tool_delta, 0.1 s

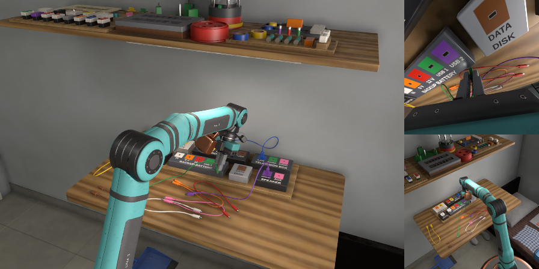R 71 793 1176, -28 92 -27, 70 0 -71, 8. Base. Camera 864, 0 48 88, 100 -1 0

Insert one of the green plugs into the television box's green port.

R489500484500500500499 B500500500
